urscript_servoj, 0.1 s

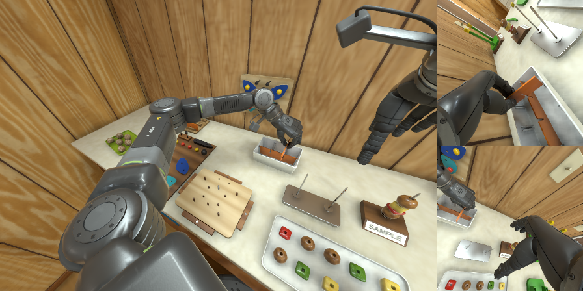R joints 126 14 -82 98 -95 98 -96, 436 32 292, 0 0 -100, 100 0 0, 96, tips 15 -12 123, 21 106 124, 4 106 125, -13 107 122, -28 104 102. L joints 95 53 -89 87 111 -52 -56, 578 218 84, 30 -1 -95, -22 97 -7, 0, tips 14 -41 124, 23 -53 126, 6 -54 125, -10 -43 56, -22 -42 51. Torso joints 242. Base. Head 47 38. Camera 96 66 478, 48 58 -66, 73 -68 -6
servoj([2.1926, 0.2386, -1.4234, 1.7172, -1.6602, 1.7057, -1.6779]) # right
rq_move(0) # right
set_thumb([0.015, -0.012, 0.123]) # right
set_index([0.021, 0.106, 0.124]) # right
set_middle([0.004, 0.106, 0.125]) # right
set_ring([-0.013, 0.107, 0.122]) # right
set_little([-0.028, 0.104, 0.102]) # right
servoj([1.6630, 0.9316, -1.5467, 1.5235, 1.9364, -0.9043, -0.9756]) # left
rq_move(255) # left
set_thumb([0.014, -0.041, 0.124]) # left
set_index([0.023, -0.053, 0.126]) # left
set_middle([0.006, -0.054, 0.125]) # left
set_ring([-0.010, -0.043, 0.056]) # left
set_little([-0.022, -0.042, 0.051]) # left
set_torso([0.242])
set_base([0.000, 0.000, 0.0000])
set_head([0.8211, 0.6547])

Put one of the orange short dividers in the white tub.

servoj([2.1925, 0.2398, -1.4233, 1.7182, -1.6601, 1.7057, -1.6779]) # right
servoj([1.6453, 0.9326, -1.5472, 1.5247, 1.9321, -0.8906, -0.9823]) # left
set_thumb([0.016, -0.057, 0.118]) # left
set_index([0.021, -0.045, 0.123]) # left
set_middle([0.006, -0.047, 0.122]) # left
set_little([-0.021, -0.041, 0.051]) # left
set_base([0.000, 0.000, -0.0001])
